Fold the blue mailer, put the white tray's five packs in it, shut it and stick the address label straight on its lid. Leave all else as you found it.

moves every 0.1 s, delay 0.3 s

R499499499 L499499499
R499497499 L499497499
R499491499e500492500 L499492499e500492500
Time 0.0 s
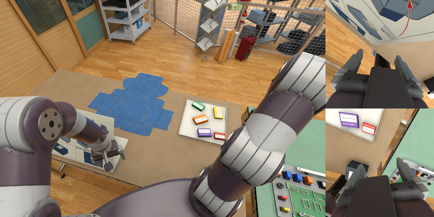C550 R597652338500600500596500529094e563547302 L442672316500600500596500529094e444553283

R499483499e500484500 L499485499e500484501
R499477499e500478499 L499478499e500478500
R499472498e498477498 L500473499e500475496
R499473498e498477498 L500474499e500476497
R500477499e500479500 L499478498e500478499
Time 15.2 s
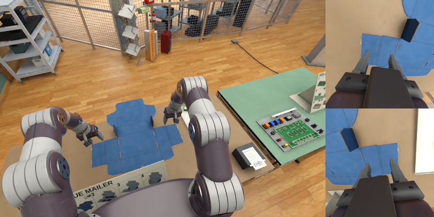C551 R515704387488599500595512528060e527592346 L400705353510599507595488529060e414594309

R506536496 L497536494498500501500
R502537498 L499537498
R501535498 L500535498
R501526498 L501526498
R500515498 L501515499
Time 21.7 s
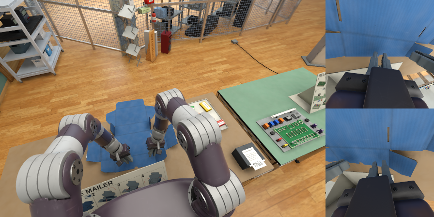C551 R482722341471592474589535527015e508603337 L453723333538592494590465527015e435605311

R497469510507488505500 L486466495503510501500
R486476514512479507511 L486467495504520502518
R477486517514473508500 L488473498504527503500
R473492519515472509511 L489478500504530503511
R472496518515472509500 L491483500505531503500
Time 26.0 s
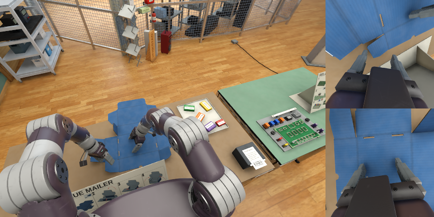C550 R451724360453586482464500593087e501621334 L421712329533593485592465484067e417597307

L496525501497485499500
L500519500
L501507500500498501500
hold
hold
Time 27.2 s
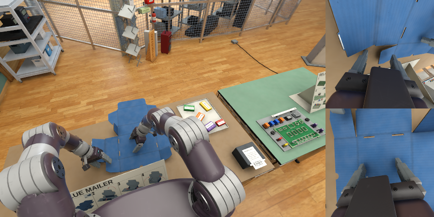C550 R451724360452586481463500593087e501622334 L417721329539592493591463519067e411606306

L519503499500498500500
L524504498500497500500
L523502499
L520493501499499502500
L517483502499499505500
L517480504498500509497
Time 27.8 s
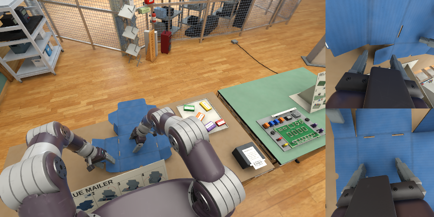C550 R451724360452586481463500593087e501622334 L424722328539592494590463522067e415606307

L519483504497500511500
L521486505496500512500
L522489506496500512500
R504510497 L524492506497500510500
L524495507498500508480
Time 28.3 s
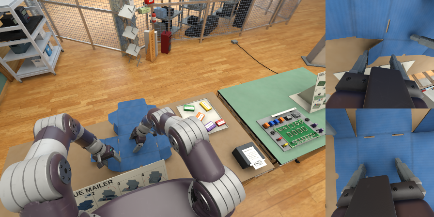C550 R451724360452586481463500593087e501622335 L433715330526596491594476524064e428594310

L521497506500500502500
L518499505501501496485
L517504504502500490500
L517511504503500487491
L514518504504500486500
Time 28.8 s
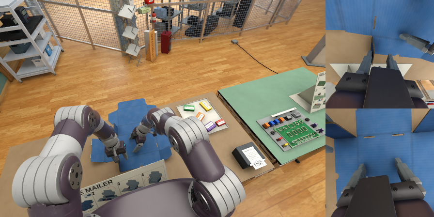C550 R451724360452586481463500593087e501622334 L444712333514598488596489524031e439592312

L510523502504500485495
L506526502504500487500
R506508497 L503523501503500490500
R515495499500500498500 L497500500503500494500
R526481500499503497497 L493476501503503498511
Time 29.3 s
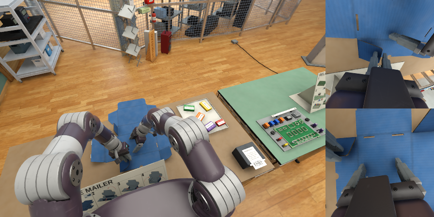C550 R451724360452586481463500593087e501622334 L451720334536593492591467523016e434604312

R535472499495512495500 L497470510509511499500
R543473494491521492497 L504476519515520499514
R547479491488526490500 L509486525519525499500
R547482492486528490497 L511492528520527499511
R546484492486528490500 L513497528519527498500
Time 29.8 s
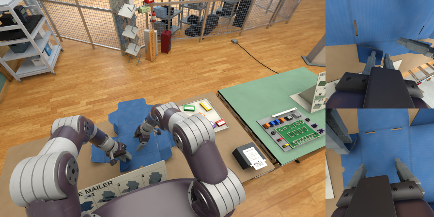C551 R462717359454587482474506596081e508608333 L450715336543590497590458509038e432599308

R545485491486528489497 L515499529520526498510
R542487489486528489500 L517503528520526498500
R536490489486528489497 L518506526520526498511
R530495488486528489500 L519509524520526498500
R525499488486528489497 L520511525521526498511
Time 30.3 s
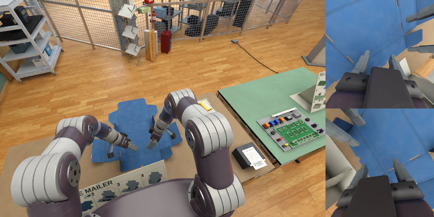C551 R485708355461591483526528592075e518594334 L457712352546588507580463452059e436604309

R522500488486528490500 L521513524521526498500
R521502487486529490497 L522515522520526498507
R520507487486529490500 L522518516517522498500
R518512488487526490500 L521519510514518499500
R512520491491519492500 L513516504509510499500
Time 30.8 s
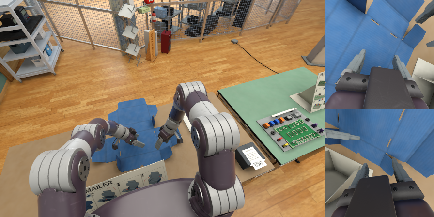C551 R499706350468592478571538559066e524590337 L467718365554583513545485412088e440620312

R506526494495511495500 L505511501
R501519497498505498500 L500510499
R500507499 L499510498
L499511498
R500500501500500500500
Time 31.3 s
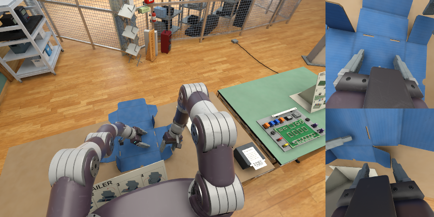C551 R505716346472592473591535524066e525598341 L474725369559580514524500403087e442630312

hold
hold
hold
hold
R499500502
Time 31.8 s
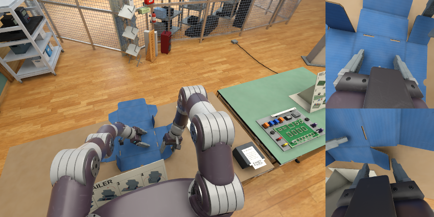C550 R505717347472592473591535523066e525599342 L474725370559579515524500403087e441631313

R498500502
hold
R499499501
hold
hold
R497500503
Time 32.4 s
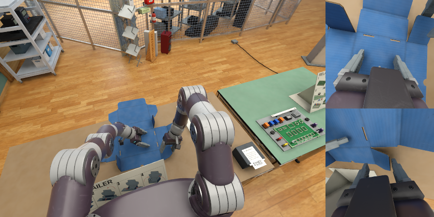C550 R505717347472592473591535523066e525599342 L474725370559579515524500403087e441631313

R494499504500499499500
R488493501501499495500
R483488497502500490500
R478486497503500488500
R477488496503500488500
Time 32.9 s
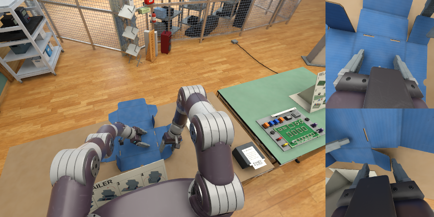C550 R503716348473593473591533524067e522597342 L474725370559579515524500403087e441631313

R475491496503500489500
R475495495502500491480
R477498496501500497500
R480499496499500503465
R482504497497500508500
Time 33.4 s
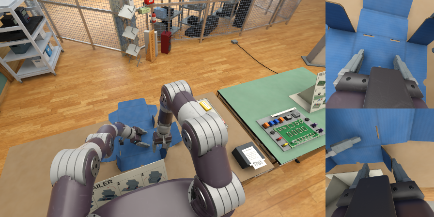C550 R492710346493598479596512525067e505590337 L474725371560579515524500403087e442631314

R484511497496500512490
R487518498496500514500
R491524498496500515495
R494527499497500514500
R498523500498500511500
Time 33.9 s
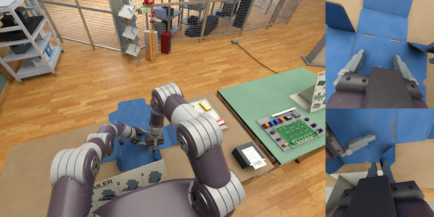C550 R483713343483596476594523524020e504596336 L474725370560579515524500403087e442631313

R507504502499500506500
R512480504500499502509
R514468506503490501500
R513468506504480500511
R510474507505474500500 L499511498499499503500
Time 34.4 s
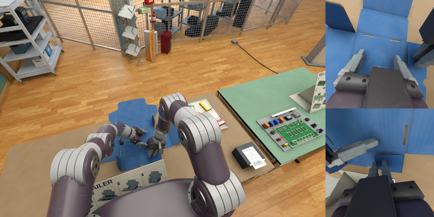C550 R482720343467590471588540524017e511602338 L474725370560579515524500403087e442631313

R508480507506471500510 L499511498499499505500
R507484506506469500500 L500511498499499506500
R507486504506469500511 L500511498499500506500
R507489504506469500500 L500511498499500505500
R508492503506469500511 L500511498499500505500
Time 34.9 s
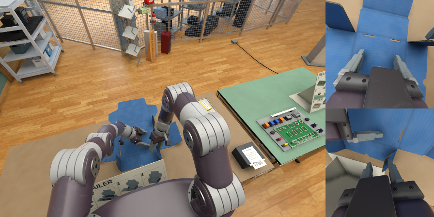C550 R488706345477592469571538559045e512590337 L474726370557581514524500403087e443630314

R508495502507469501500 L499511498499500505500
R508497501507470501510 L499511498499500505500
R508499500507470500500
R508502500506470500510
R507507500506470500500
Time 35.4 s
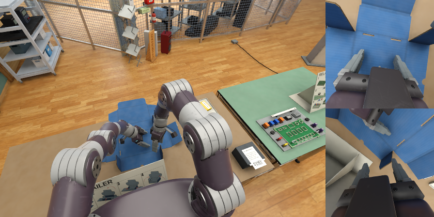C550 R492701347492596472528529592077e510586334 L474726370551585513524500403087e445627315

R507513500506473500500 L499511498
R505521499504483500500
R503527498502493500500
R501530498
R500528499
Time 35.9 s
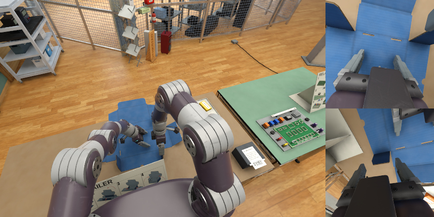C550 R497705347503598482478518596087e507588332 L474726371550586512524500403087e445627315

R500518500
hold
hold
hold
R497500503
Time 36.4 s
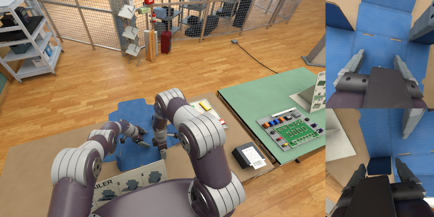C550 R497718346504599483475517595087e506597335 L474726370550586512524500403087e445627315

R495499506
R494492510502500500500
R495485514503500501500
R494482519505500501500
R494482522505500501500
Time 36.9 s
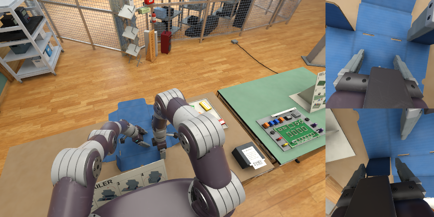C550 R496717347504599484475517595087e505596334 L474726371550586512524500403087e445627315

R493485525506500502500
R492488528507500502496
R492491530507500502500
R492495530507500502500
R492500529506500502493
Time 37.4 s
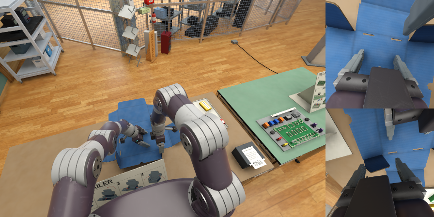C550 R494708355502600491475509596088e506590334 L474726371550586513524500403087e445627315

R492505528505500501488
R493512525
R494516521502500501497
R497514512
R499507504502500500500
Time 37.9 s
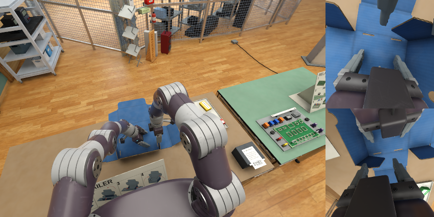C550 R490706369500600498475502597073e506593337 L474726371549586513524500403087e445627315

R500491502503500500500
R499477507504500501500
R494475525507500502500
R489484540509500502508
R487495550510500503500
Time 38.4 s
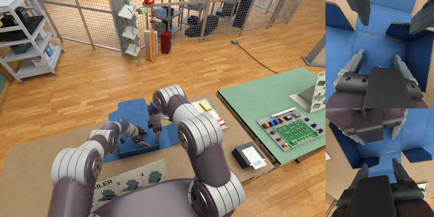C550 R489706374500600501475499597070e507592337 L474726371550586512524500403087e445627315

R487501551510500503513
R489511543508500502500
R491520531506500501503
R495527518504500501500
R497529509
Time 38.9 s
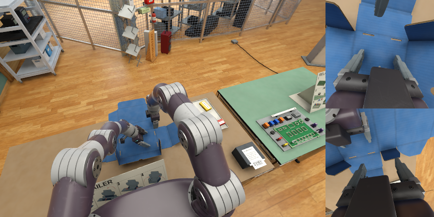C550 R484700394496599516475484596085e506599341 L474726370550586513524500403087e445627315

R498530504
R499529503
R499518502
R499507501
R499501500
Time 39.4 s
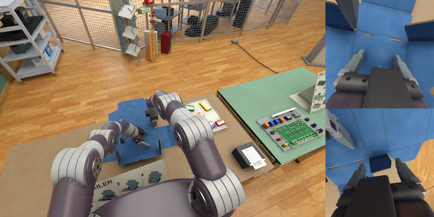C550 R482714402495598519476480595088e506614344 L474726370549586512524500403087e445627315

hold
hold
R500500499
R501498496
R502491491498500499500
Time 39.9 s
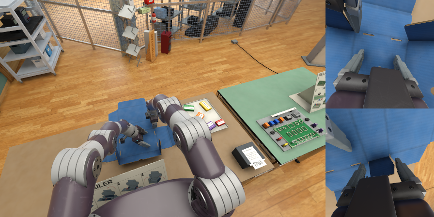C550 R482718402495598520476479595088e506616344 L474726370550586512524500403087e445627315

R503484486495500499500
R504481483493500498500
R505482481493500498493
R506485478491500498500
R507490475490500497478
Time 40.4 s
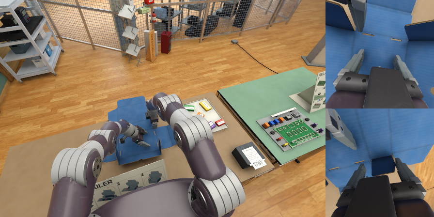C550 R483713398495598517476483595089e506608343 L474726370550586512524500403087e445627315

R507497473489500497500
R507505470490500497468
R507513471492500498500
R507520474
R505519485
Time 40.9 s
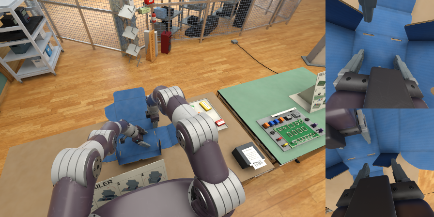C550 R485704389498600506475493597050e506598341 L474726371550586512524500403087e445627315

R503517494 L498508498499500502500
L493494497499500503500
L486477495498500504495
L480462495498500506500
L476460490497500509490
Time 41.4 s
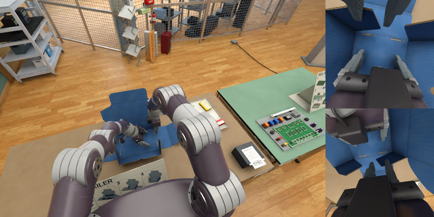C550 R487706381499600503475497597031e506596340 L474726371549587512524500403088e445626316

L471463484496500512500
L466466478494500514494
L463469474493500516500
L462473473493500516494
L460483473494500515500
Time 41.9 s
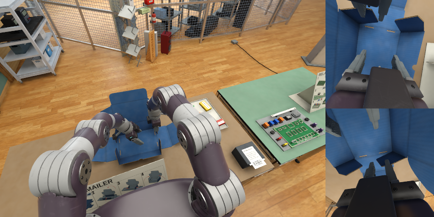C550 R487706381500600502475498597031e506597340 L462707364535593509524501403070e443601312

L458495474494500514495
L458504475494500514500
L461507477494500513500
L474505486
L490502496498500504500
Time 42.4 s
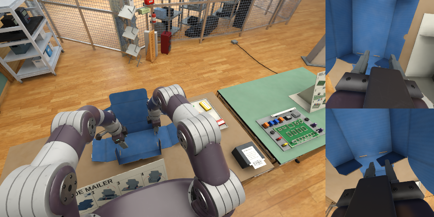C550 R487706381500600502475498597031e506597340 L442698350511599501525498403059e439587306

L498501501
hold
hold
hold
L498501503
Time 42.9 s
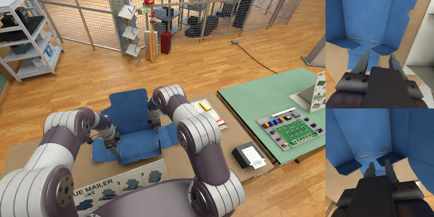C550 R487706381500600502476498597031e506597340 L434699344501600497525497403059e438587305

L498502504
L498503504
hold
hold
hold
R500514498
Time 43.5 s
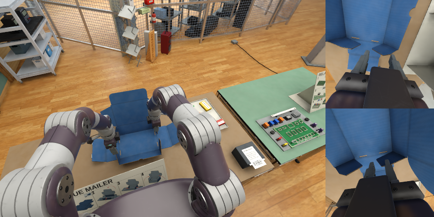C550 R487706381500600502475498597031e506597340 L433700345501600497525497403059e438588305

R501514496
R501513495
R502512494
R502512494 L500500502
R502510495
R501508496
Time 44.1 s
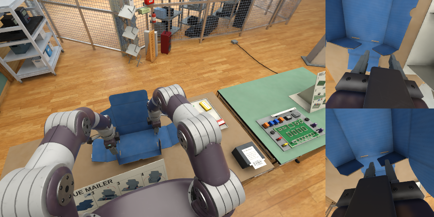C550 R488707378500600502476498597031e506596339 L433700344501600497525497403059e438587305

hold
hold
hold
R500503501 L500502500
R500504503499500500492 L500504502
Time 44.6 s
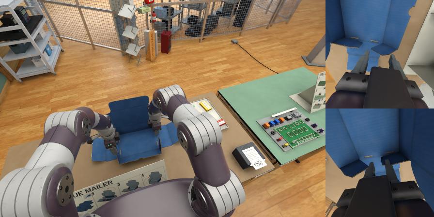C551 R489709375500600501475499597032e507596337 L433700344501600497525497403059e438587303

R500504505 L500505503500499500500
R499504505499500500478 L500505504
R499503505 L500505503
R499504504500500500500 L499504502
L500502501
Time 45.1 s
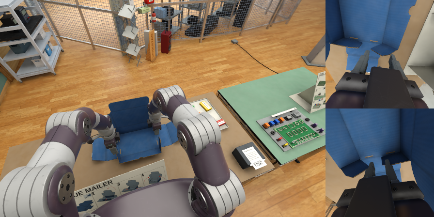C550 R488709377500600500475500597032e507598339 L433702345501600497525496403059e438589305

R500501500
hold
L500500499
hold
hold
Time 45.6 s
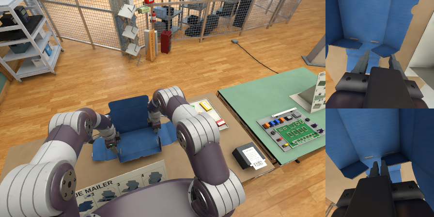C551 R488710378500600500475500597010e506599339 L433703346501600497526497403059e438590305

hold
hold
hold
L501499497
L501498496
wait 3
L497493510501500500493
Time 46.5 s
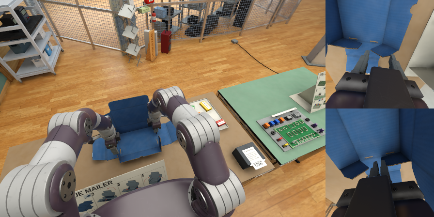C551 R488710378500600500475500597010e506599339 L433703345501600497526497403059e438590305

L494489522502499500484
L492492531503499501500
L491498534503499501492
L491502535503499501500
L492506532503499501497
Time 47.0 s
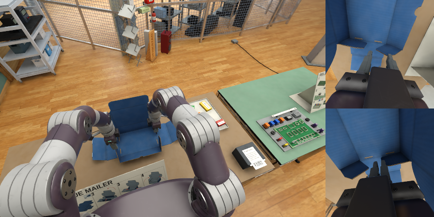C551 R488710378500600500475500597010e506599339 L431700353500600499526499404043e437591307

L495514522503500501500
L497520511
L499518503502500500500
L500512501
L501509499
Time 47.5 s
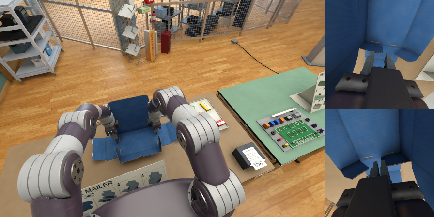C551 R488710378500600500475500597010e506599338 L428706366499600502527502404032e436602313

L501508499
hold
R500498500 L500505499
R500486501 L500505500
R500473500500500500511
